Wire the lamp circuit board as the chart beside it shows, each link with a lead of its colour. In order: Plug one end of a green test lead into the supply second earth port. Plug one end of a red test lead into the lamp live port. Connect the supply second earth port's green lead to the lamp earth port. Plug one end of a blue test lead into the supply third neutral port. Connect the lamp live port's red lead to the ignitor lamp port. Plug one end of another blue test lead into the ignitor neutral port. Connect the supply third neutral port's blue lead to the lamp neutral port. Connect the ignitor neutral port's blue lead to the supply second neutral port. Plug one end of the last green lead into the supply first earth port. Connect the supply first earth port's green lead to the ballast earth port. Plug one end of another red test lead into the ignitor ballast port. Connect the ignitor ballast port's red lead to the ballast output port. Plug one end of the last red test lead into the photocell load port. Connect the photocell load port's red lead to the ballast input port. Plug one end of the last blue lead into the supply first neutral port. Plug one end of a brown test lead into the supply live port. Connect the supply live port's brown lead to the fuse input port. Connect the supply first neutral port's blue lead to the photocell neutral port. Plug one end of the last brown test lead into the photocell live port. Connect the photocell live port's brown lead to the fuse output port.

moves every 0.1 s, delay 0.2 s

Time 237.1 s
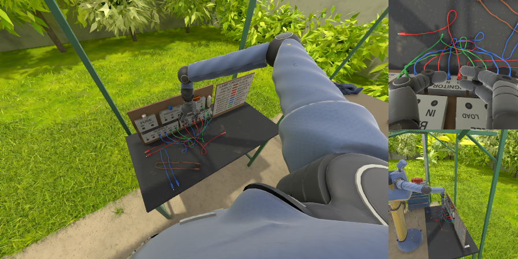C550 R499669419505600508409508460025t500476658i515523660m485523660e593541387 E477549

R560494514498527501500e546503483
R562497515499527501500
R562497516499528501500
R559496515499527501500
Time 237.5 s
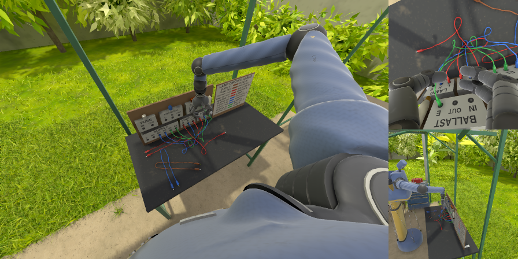C550 R523665424505600504400506495025t500476658i515523660m485523660e612540379 E477549

R559497515499527501500e539506479
R560497515500527501500e537503478
R560498514500527501500
R556504513500527501500
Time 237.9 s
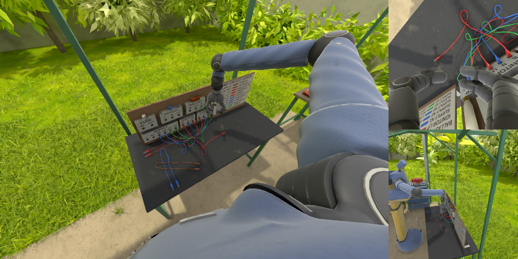C550 R547664431504600500406504533025t500476658i515523660m485523660e628542370 E477549

R547513511501525501500
R535525508501522501500
R522534505501519501500e504516497
R511539502501515501500e500515501
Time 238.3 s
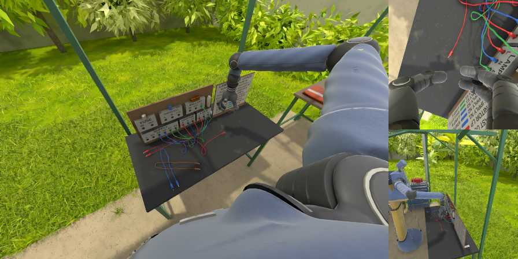C550 R569667436502600499425502566025t500476658i515523660m485523660e638547363 E477549

R503536500501512500500
R500529498501508500500
R499521498501506501500e498517502
R500513498
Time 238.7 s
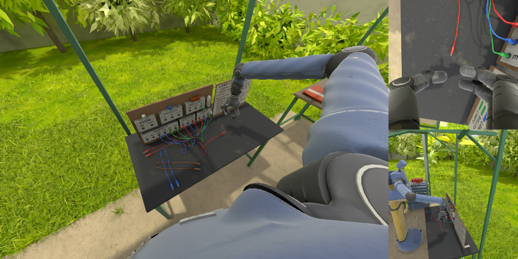C550 R574683437501600499440501580025t500476658i515523660m485523660e637553363 E477549

R500507498501502500500
hold
hold
hold
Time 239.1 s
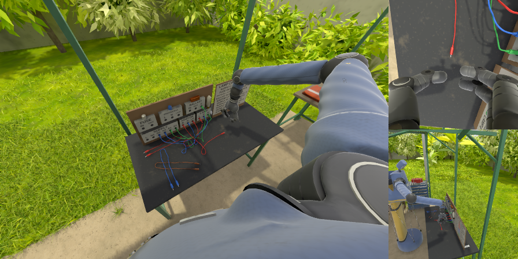C550 R574689437500600500444500583025t500476658i515523660m485523660e637556363 E477549

hold
hold
R498504497500501500500
R496511495
R494521493500502500500
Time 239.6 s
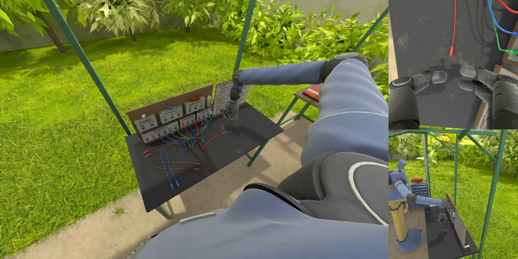C550 R574690437500600500444500583025t500476658i515523660m485523660e637557363 E477549

R492529491500504500500
R489536490500505500500
R488540488501505500500e487518508
R487540488501505500500
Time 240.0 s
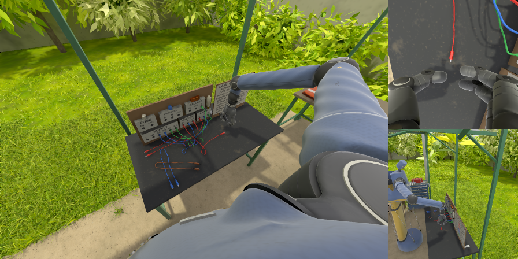C550 R570702434500600499448501586025t500476658i515523660m485523660e634562366 E477549

R488538488500505501500
R490534490500504501500
R494529492501503500500
R496522495
